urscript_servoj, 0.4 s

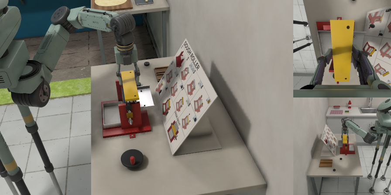R joints -75 113 67 116 -120 -99 37, 603 68 181, 0 0 -100, 100 10 0, 53. Torso joints 605. Base. Camera 660 -957 889, 1 79 -62, 100 -5 -5
servoj([-1.3071, 1.9641, 1.1769, 2.0160, -2.1001, -1.7295, 0.6446])
rq_move(141)
set_torso([0.605])
set_base([0.000, 0.000, 0.0000])

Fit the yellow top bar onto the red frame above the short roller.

servoj([-1.3076, 1.9511, 1.1887, 2.0307, -2.0856, -1.7185, 0.6394])
rq_move(164)
